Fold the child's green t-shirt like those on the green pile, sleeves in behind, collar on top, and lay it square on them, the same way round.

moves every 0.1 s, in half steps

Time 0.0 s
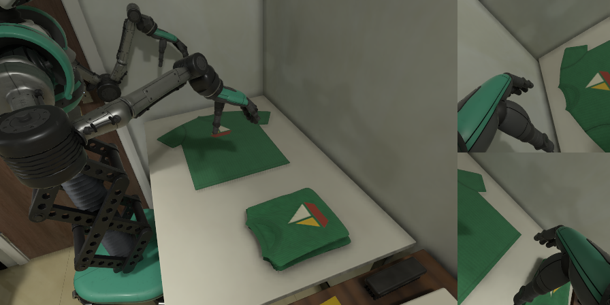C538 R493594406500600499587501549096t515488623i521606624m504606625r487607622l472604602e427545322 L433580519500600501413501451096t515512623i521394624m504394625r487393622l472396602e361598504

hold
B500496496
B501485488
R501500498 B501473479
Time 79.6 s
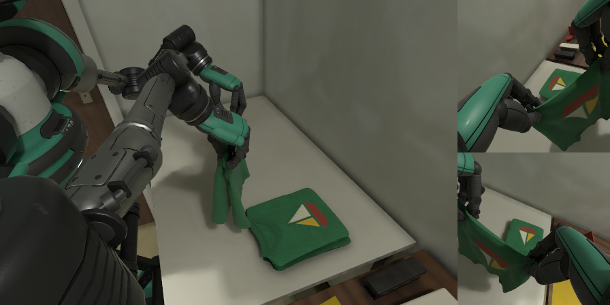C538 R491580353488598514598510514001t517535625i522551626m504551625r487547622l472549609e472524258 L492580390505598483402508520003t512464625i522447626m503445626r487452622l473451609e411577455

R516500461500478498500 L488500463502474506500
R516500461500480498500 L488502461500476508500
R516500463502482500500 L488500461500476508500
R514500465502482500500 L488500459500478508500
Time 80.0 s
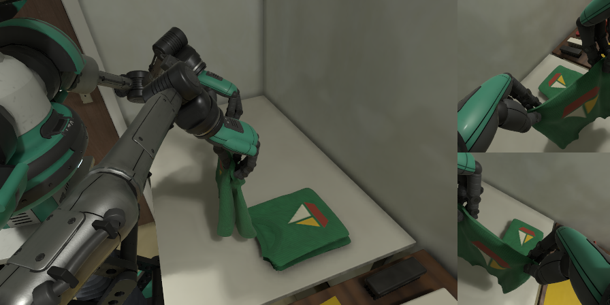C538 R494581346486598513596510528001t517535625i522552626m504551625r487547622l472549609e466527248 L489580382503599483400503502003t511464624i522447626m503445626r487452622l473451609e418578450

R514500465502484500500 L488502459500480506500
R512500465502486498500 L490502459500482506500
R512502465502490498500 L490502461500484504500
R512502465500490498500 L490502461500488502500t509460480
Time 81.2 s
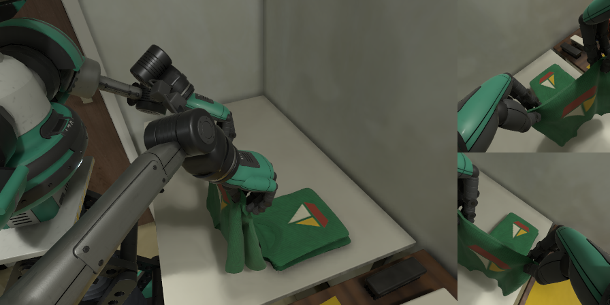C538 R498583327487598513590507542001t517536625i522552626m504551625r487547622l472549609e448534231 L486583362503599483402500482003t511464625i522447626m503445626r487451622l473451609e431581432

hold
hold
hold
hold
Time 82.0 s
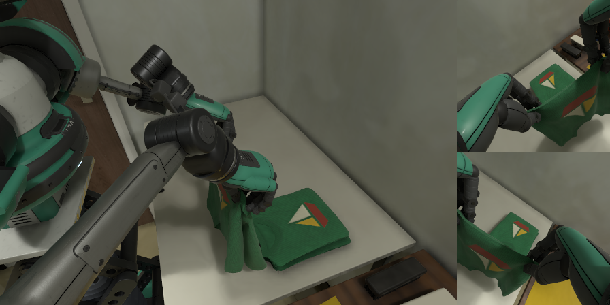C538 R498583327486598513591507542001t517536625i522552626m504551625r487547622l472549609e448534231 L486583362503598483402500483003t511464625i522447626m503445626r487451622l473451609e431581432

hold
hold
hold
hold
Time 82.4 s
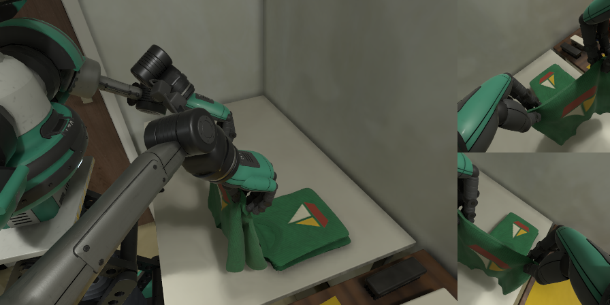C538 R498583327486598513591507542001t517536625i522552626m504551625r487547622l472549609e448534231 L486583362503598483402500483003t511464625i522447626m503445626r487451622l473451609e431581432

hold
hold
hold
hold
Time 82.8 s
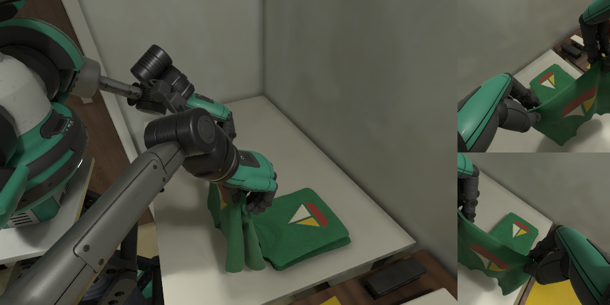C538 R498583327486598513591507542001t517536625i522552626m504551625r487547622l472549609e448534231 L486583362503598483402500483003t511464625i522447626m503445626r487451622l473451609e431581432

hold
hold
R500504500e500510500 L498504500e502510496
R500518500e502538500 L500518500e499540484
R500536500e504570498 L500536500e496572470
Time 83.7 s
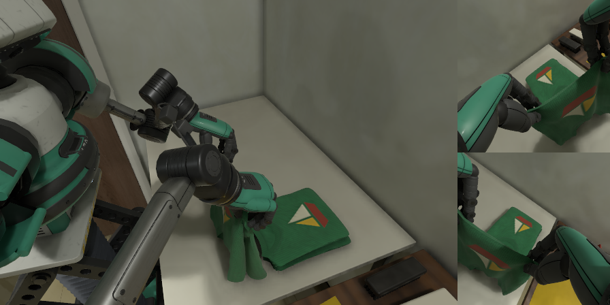C538 R498595327486598513591507542001t517536625i522552626m504551625r487547622l472549609e449553231 L486595362503598483402500483003t511464625i522447626m503445626r487451622l473451609e430601424

Re502534502 Le498536468
hold
hold
hold
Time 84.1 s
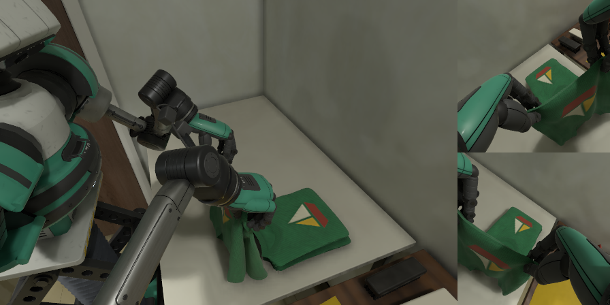C538 R497595327487598513591507542001t517536625i522552626m504551625r487547622l472549609e450557231 L485594362503598483402500483003t511464625i522447626m503445626r487451622l473451609e429606420

hold
hold
hold
hold
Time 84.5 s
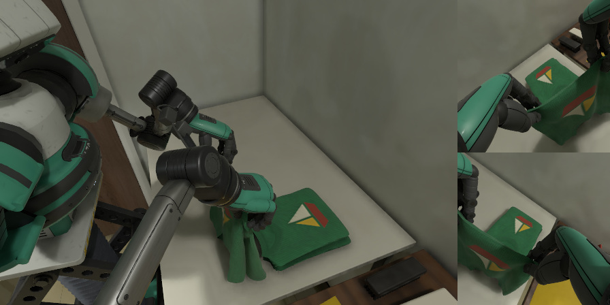C538 R498595327486598513591507542001t517536625i522552626m504551625r487547622l472549609e450557231 L485595362503598483402500483003t511464625i522447626m503445626r487451622l473451609e429606420

hold
hold
hold
hold
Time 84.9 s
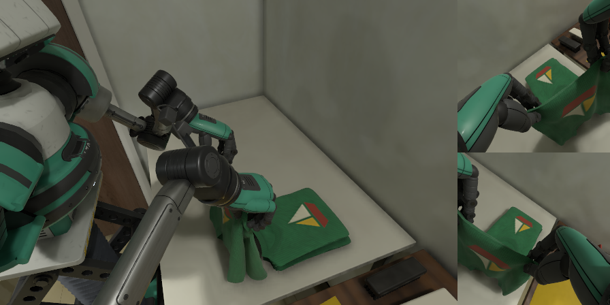C538 R498595327486598513591507542001t517536625i522552626m504551625r487547622l472549609e450557231 L485595362503598483402500483003t511464625i522447626m503445626r487451622l473451609e429606420

hold
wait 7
R506500500 L506500500
R512500503 L514500503500500502500e507488510
R518500503 L520500503e513484515
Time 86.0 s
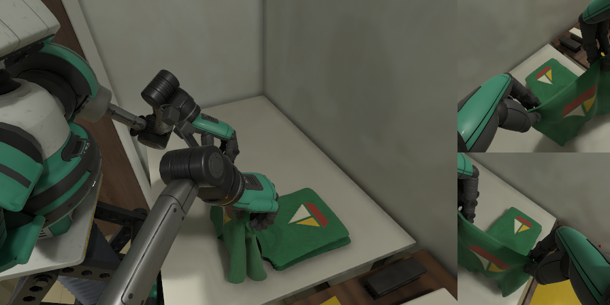C538 R499595327486598513591507542001t517536625i522552626m504551625r487547622l472549609e451557232 L487595362502599483402499483003t511464625i522447626m503445626r487451622l473451609e430605420

R520500503500498502500 L520500505500500502500e513482517
R522502505 L520502505500500504500e511484515
R522500505 L522500507e511482515
R524500505 L524500507498500502500e511484515
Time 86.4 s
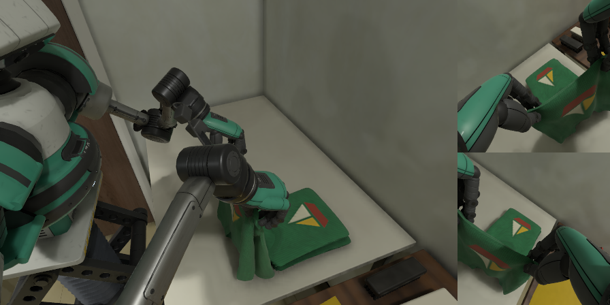C538 R504596328485598513590508543001t517536625i522552626m504551625r487547622l472549609e453558234 L492595363500599483402497483003t511464625i522447626m503445626r487451622l473451609e432601424

R524500507498500502500 L524500507498500502500e511484513
R526500509 L526500509498500504500e510486508
R528502509 L528500509
R528502509500500500500 L529502512500500504500
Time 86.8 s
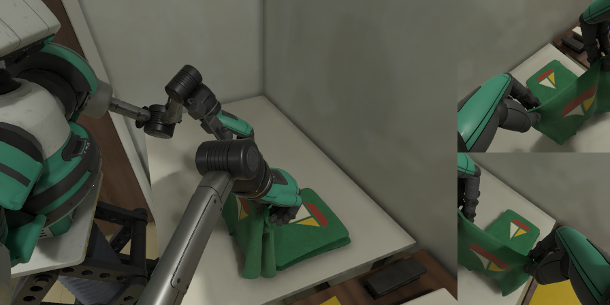C538 R509596330484598512590510543001t517536625i522552626m504551625r487547622l472549609e457560237 L497595365498598482402495483003t511464625i522447626m503445626r487451622l473451609e434599425

R528502509 L528502509500500504500
R530502510500500502500 L530504510
R532506510 L529504512500500502500
R531508512500502502500 L531508512500500504500
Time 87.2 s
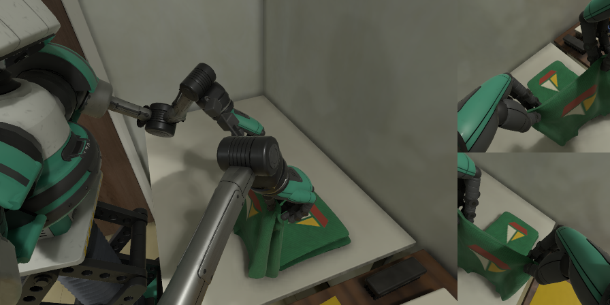C538 R515597332483598511590511542001t517536625i522552626m504551625r487547622l472549609e461562241 L503596367495598482402492483003t511464625i522447626m503445626r487451622l473451609e436597425

R529512512 L531510512
R530514510498502500500 L530514510498500502500
R530516510498502502500 L530516510498500502500
R532516510 L529518512500498504500
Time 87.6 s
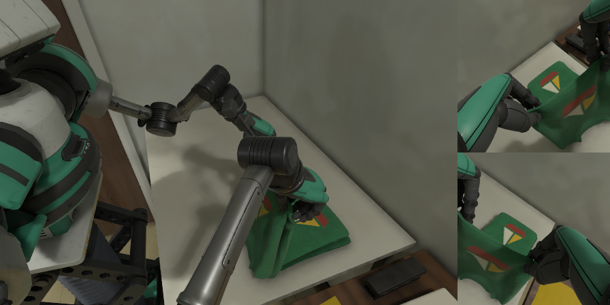C538 R520600334482598511590512541001t517536625i522552626m504551625r487547622l472549609e465564245 L508599368493598481402490483003t511464625i522448626m503445626r487451622l473451609e437596425

R530518510 L529518512
R529520512500500502500 L529520512500498502500
R530524510 L530522510e503490510
R530524510498500502500 L527524511498498502500e507482518
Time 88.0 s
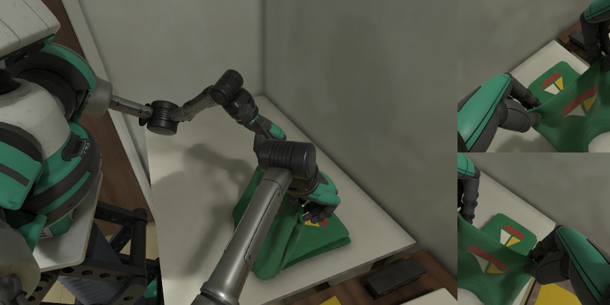C538 R527605336480597511590514541001t517536625i522552626m504551625r487547622l472549609e468566249 L515604371492598481402488482003t511464625i522448626m503445626r487451622l473451609e438595425

R528526509498500502500 L527526511500498502500e505486514
R527526511 L527526511500498502500
R528526509500500502500 L528528509500500502500
R528526509 L528526509498500502500
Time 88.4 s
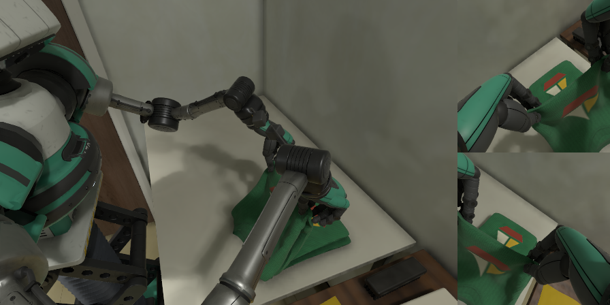C538 R533610338478597510590516541001t517536625i522552626m504551625r487547622l472549609e471568254 L521610373490598481403486482003t511464625i522448626m503445626r487451622l473451609e439593426

R526524509 L526524509498500502500
R516516507 L516514507
R506504500500502500500 L506506502
hold
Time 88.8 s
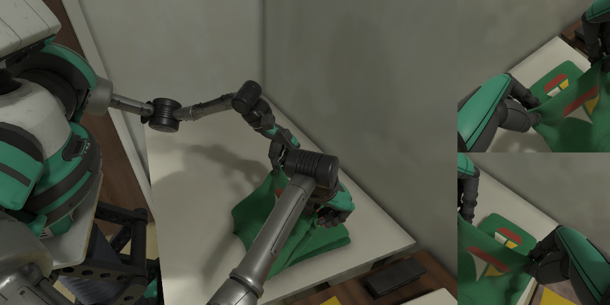C538 R536613339478597510590516540001t517536625i522552626m504551625r487547622l472549609e472569257 L524612374489597480403485482003t511464625i522448626m503445626r487451622l473451609e440593425

R500498500
hold
hold
hold
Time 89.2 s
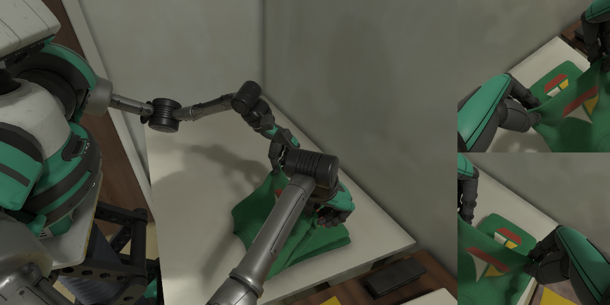C538 R536613339478597510590516540001t517536625i522552626m504551625r487547622l472549609e472569257 L524612374489597480403485482003t511464625i522448626m503445626r487451622l473451609e440593425

hold
hold
R506498502 L506498502500500502500
R512498505 L514498505
R518498507 L520498507
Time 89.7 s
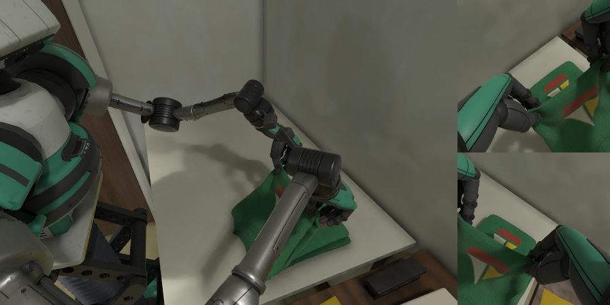C538 R538613340478597510590516540001t517536625i522552626m504551625r487547622l472549609e473569258 L526612374488597480403485482003t511464625i522448626m503445626r487451622l473451609e440592424

R522498507498502502500 L522498509500498502500t509460479
R524498509 L523500511
R526500509 L524498509500500502500
R526502509 L526500509
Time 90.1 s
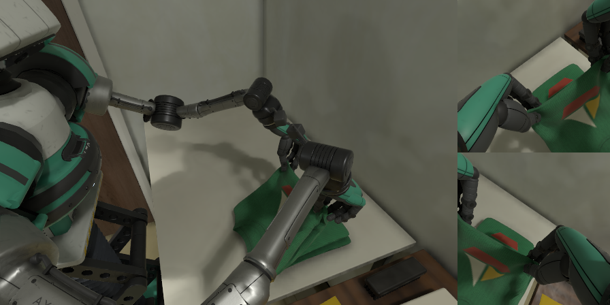C538 R542613342477597509590517539001t517536625i522552626m504551625r487547622l472549609e475569262 L530612376487597480403483481003t511464625i522448626m503445626r487451622l473451609e443590423

R528502509500500500500 L528502509498500502500
R530506510502500502500 L529508512
R530512510502502504500 L529512512498500502500
R530516510 L527516511498500502500
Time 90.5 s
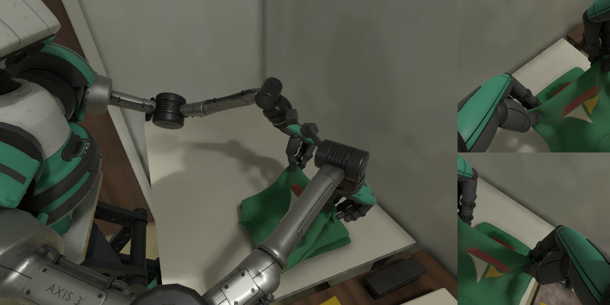C538 R548615344475596510590519538001t517536625i522552626m504551625r487547622l472549609e478569268 L536614378485597478404481482003t511464625i522448626m503445626r487451622l473451609e445587421

R528518509500500502500 L528518509
R526522509 L526522507498498502500
R524526507 L524526509
R522530507498500502500 L522530509500500502500
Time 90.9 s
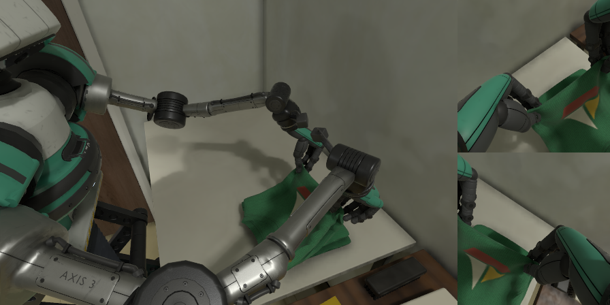C538 R554619345474596510590520539001t517536625i522552626m504551625r487547622l472549609e480570274 L542619380484596477404480481003t511464625i522448626m503445626r487451622l473451609e447585418

R520532507 L520532507
R518530507 L518532505
R516532505500502500500 L514532505500500502500
R514532505 L512530505
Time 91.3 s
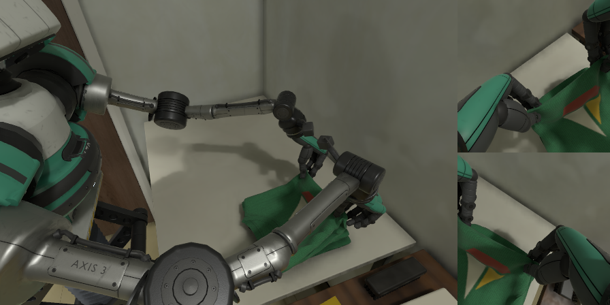C538 R557626347473596509590522538001t517536625i522552626m504551625r487547622l472549609e481571280 L545626381482596477404478482003t511464625i522448626m503445626r487451622l473451609e449584415

R514532505500502502500 L512530505
R512530505 L512530505
R510528505498502502500 L512530505500498502500
R510528503 L510528505
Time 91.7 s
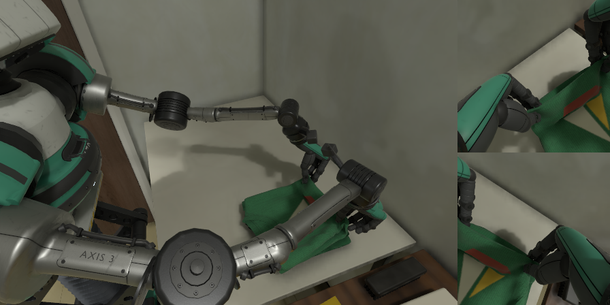C538 R559632348472595509590523537001t517536625i522552626m504551625r487547622l472549609e481573286 L548632382481596477404477481003t511464625i522448626m503445626r487451622l473451609e450582412

R508526502 L508526500
R506526502 L506526502500500502500
R506524502500500500500 L506522502e508484490
R506520502 L504520502e506486494
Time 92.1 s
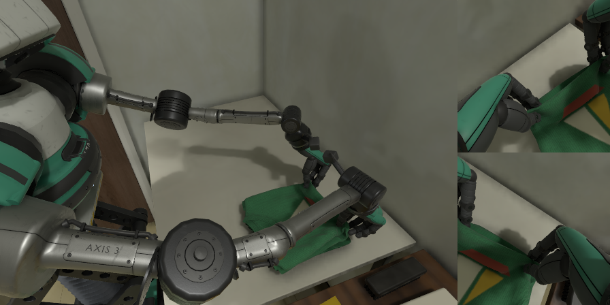C538 R561638348471595509590524537001t517536625i522552626m504551625r487547622l472549609e481574291 L549637383481595477405476482003t511464625i522448626m503445626r487451622l473451609e452580408

R504516500 L504518504e504490494
R502510500 Le504494494
hold
L500504500
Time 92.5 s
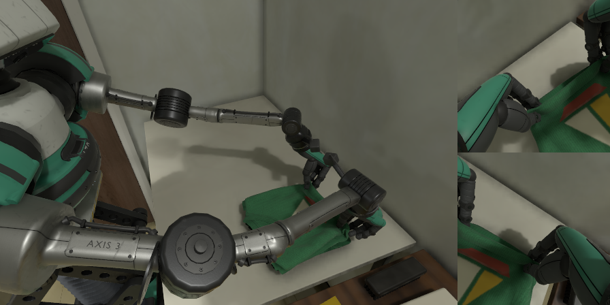C538 R561639348472595509590523537001t517536625i522552626m504551625r487547622l472549609e481574293 L549638383481595477405476481003t511464625i522448626m503445626r487451622l473451609e452578407

R500504498498500502500
hold
hold
R504504500500502500500 L504506500
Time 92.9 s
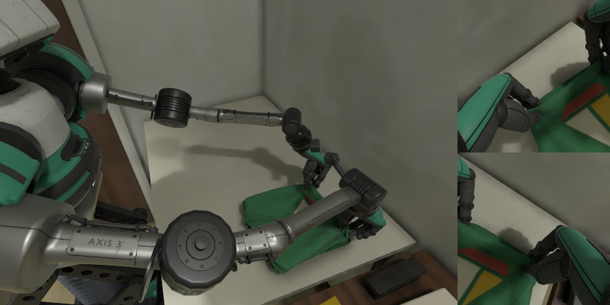C538 R561639348471595508590524536001t517536625i522552626m504551625r487547622l472549609e481574294 L550638383481595477405476481003t511464625i522448626m503445626r487451622l473451609e452578407

R506506502500504500500 L508508500
R508508502500504500500 L510508503
R510508503500504498500 L510506505500500498500
R510506503 L510506505
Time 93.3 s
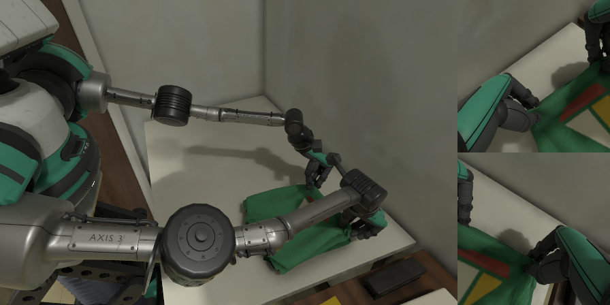C538 R563640349472595510591523534001t517536625i522552626m504552625r487547622l472549609e481573297 L551639383481595477405477482003t511464625i522448626m503444626r487451622l473451609e454575404

R508504502502502498500 L508506504500500498500
hold
R504504500500500498500
hold
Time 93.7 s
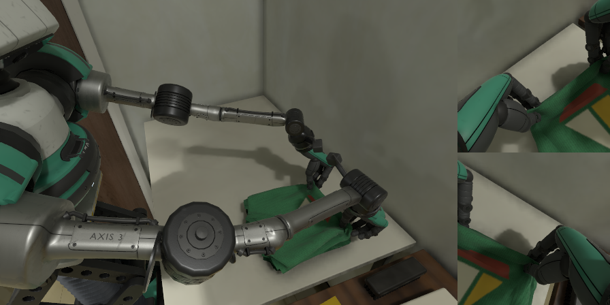C538 R564640349473596510591522534001t517536625i522552626m504552625r487547622l472549609e481573297 L552639384482596477404477482003t511464625i522448626m503444626r487452622l473451609e455573402

hold
hold
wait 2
L504506502500500498500t509460480e502498508
R506502500502500498500t502533484i497481491m500493496r500503500l499503501 L506504502t508467485i497519492m502509495r500498500l499496501e502498508
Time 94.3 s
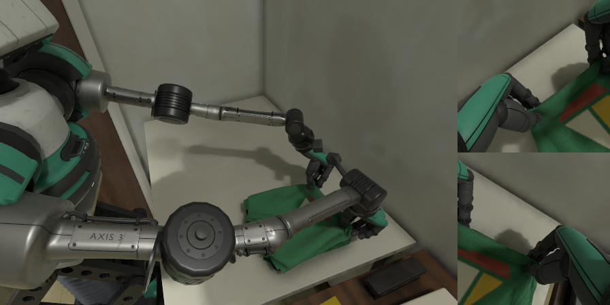C538 R564640349473596510591522534001t517536625i522552626m504552625r487547622l472549609e481573297 L552639384482596477404478482004t511464625i522447626m503444627r487452622l473451609e455573403

R508502500502500496500t499513494i499498498m500505499r499511501l498510501 L508502504502500496500t505488495i499502498m502498498r500492500l498488501e500500508
R508502502502500496500t498492499i499514499m500512499r499520501l499522501 L508502502500500494500t504509500i499486499m501488499r499482500l498481501e500506508
R508498502502500494500t497485500i499517500m500516500r500516500l500518500 L510500503500500494500t503514500i499483499m500488499r500480501l500481500e495502512
R508496504502500492500t497483501i499517499m500516500r501508499l501510499 L508498502500500492500t503516500i499483498m500488499r501487500l501489499e497506514
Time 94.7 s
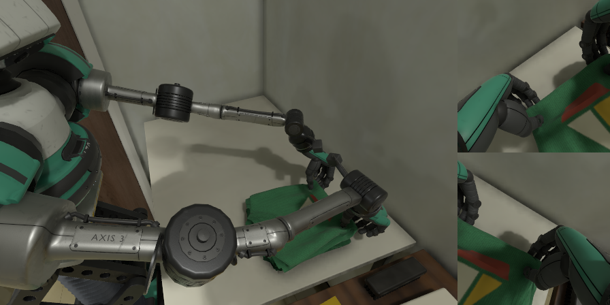C538 R565640350476596512592519534024t516527624i522567626m504566625r487566622l471569610e481574297 L554639385485596478404481481025t515473624i521433626m504432625r486432623l471431610e455573405

R508496502502502492500t498486500i499508499m500508500r501507499l502505499 L508494502502500492500t502513500i499491500m500494500r501493499l502493499e497506516
R508492502502500492500t499491500i499502499 L508492502502500492500t501508500i500498500m500498500e497504516
R506492502502500494500t500499500i500499500m500499500 L506492502502500492500t500501500e497506518
R506486502502500494500t501503500 L506488502500500492500t499497500i500502500
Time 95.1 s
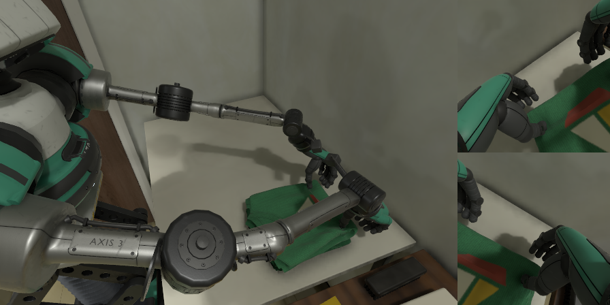C538 R567639350481597513593514534038t514518624i521572625m504571625r488571622l473573610e481574295 L556638385491597479403487481038t516481624i521428625m504429625r487428621l473427609e454574408

R504480502502500492500t501505500 L504482502500500494500t499496500
R500478500502500492500 L502476502500500494500
R498470498502500492500 L498468500502500492500
R494462498504500494500 L492462498502500492500
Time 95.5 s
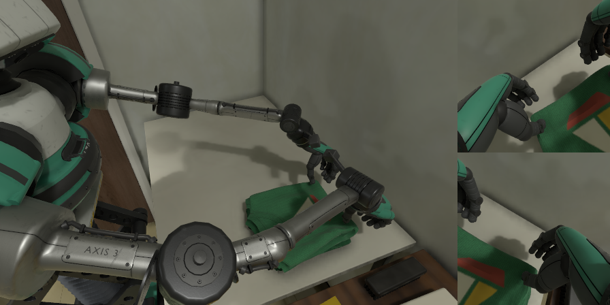C538 R568634350486598515594508534034t515522624i521571625m504571625r488571622l473573610e481574290 L556633385496598480402492481034t515478624i521429625m504429625r487428621l473426609e453575413

R488454493504500492500 L484454497500500492500
R479448489504500492500 L474448497500500492500
R467444480502500494500 L462446496500500492500
R457444476502500496500 L450446493502500494500
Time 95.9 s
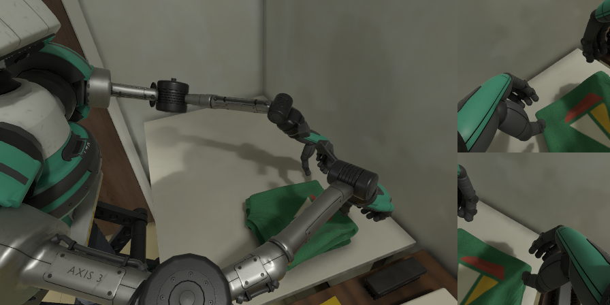C538 R563623347491598517594503534034t515523624i521571625m504571625r488571622l473573610e480573277 L551623384502598481402498481034t515478624i521429625m504429625r487428621l473426609e449577425

R449450471502500496500 L442450491502500496500
R443458471502500496500 L436458489500502498500
R445470473 L441470487500502498500
R453482478 L450480489
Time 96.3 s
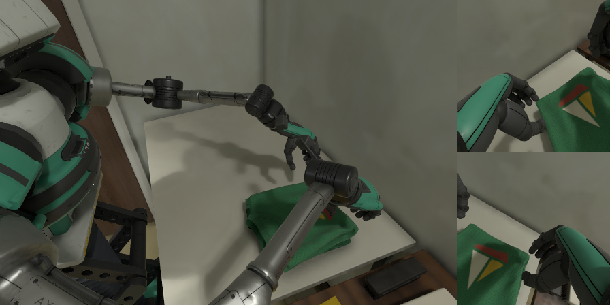C538 R552615342494598518594499534034t515523624i521571625m504571625r488571622l473573610e475571263 L538615382505598482402501481034t515478624i521429625m504429625r487428621l473426609e443579435

R473492487 L470490492
hold
R500500500
hold
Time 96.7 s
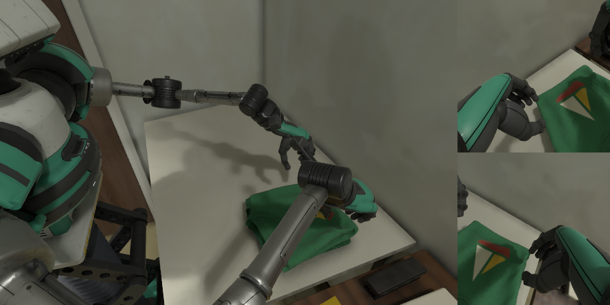C538 R550615341493598518594500534034t515523624i521571625m504571625r488571622l473573610e473570259 L536614382504598482402501481034t515478624i521429625m504429625r487428621l473426609e441580437

hold
hold
L498498498
hold
L500498498
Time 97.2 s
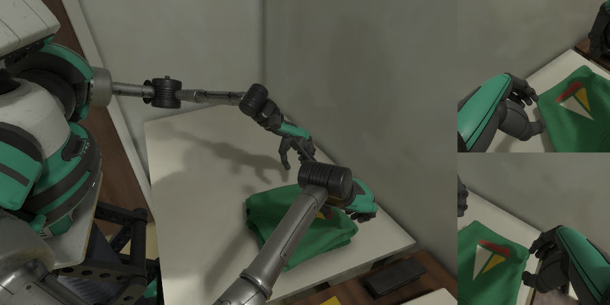C538 R550615341493598518594500534034t515523624i521571625m504571625r488571622l473573610e473570259 L536614381504598482402500481034t515478624i521429625m504429625r487428621l473426609e442580437

hold
hold
hold
R486498493498500500500 L484498497500498500500
R473496485496500498500 L468496494502496502500
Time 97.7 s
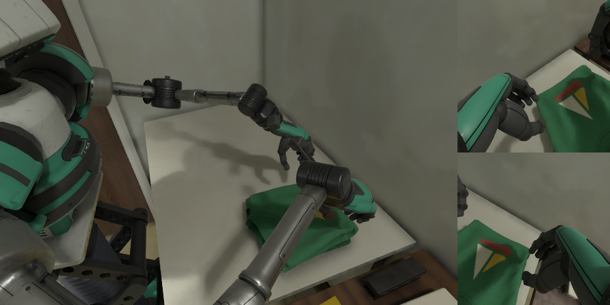C538 R549615340493598517594500534034t515523624i521571625m504571625r488571622l473573610e473570259 L534614381504598482402500481034t515478624i521429625m504429625r487428621l473426609e441580437

R459496478496500498500 L454496492504496502500
R451496475496500498500 L446496489506496500500
R445498471494498500500 L440498489506494500500
R442498469494498500500 L436496489506494502500
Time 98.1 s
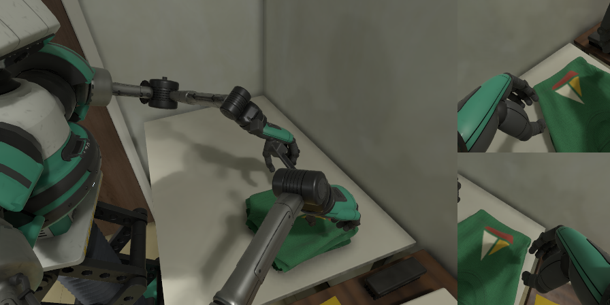C538 R539614335495599514594500534034t515523624i521571625m504571625r488571622l473573610e468569251 L523613379504599485403501477034t515478624i521429625m504429625r487428621l473426609e438582441

R440498469494500500500 L433498487506494504500
R438498467494500498500 L429498486508494502500
R436500467494500498500 L427500486508494502500
R436500467494500500500 L429502486506494502500
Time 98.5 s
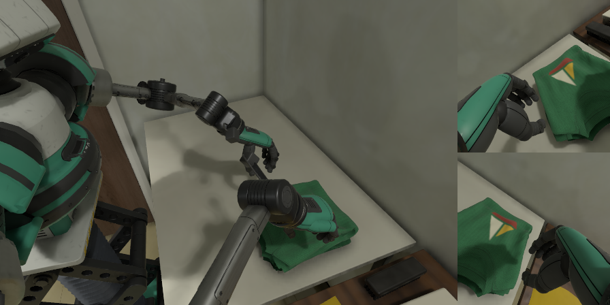C538 R526614328497599510594499534034t515523624i521571625m504571625r488571622l473573610e461566242 L509613377504599490404501472034t515478624i521429625m504429625r487428621l473426609e435584443

R436502469494500500500 L431502486506494504500e492504508
R440504469494500500500 L433504487506496504500
R444504469496502500500 L438504489506496502500
R447504473496502500500 L442504489504496502500
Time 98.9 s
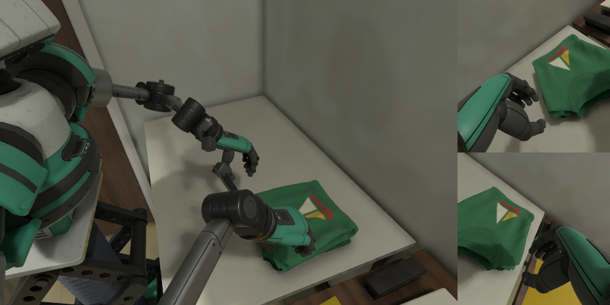C538 R514615321498600507594499533034t515523624i521571625m504571625r488571622l473573610e453563234 L496614374503600494405501469034t515478624i521429625m504429625r487428621l473426609e432585445

R455504478496502500500 L448504491
R463502482 L458502492502498502500
R479502489 L476502495502498502500
hold
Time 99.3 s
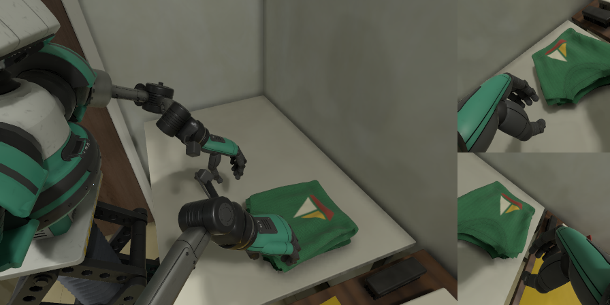C538 R508615318499600505595500533034t515523624i521571625m504571625r488571622l473573610e448560230 L488614373502600495405500468034t515478624i521429625m504429625r487428621l473426609e431587445

L500500500
hold
R500498500
hold
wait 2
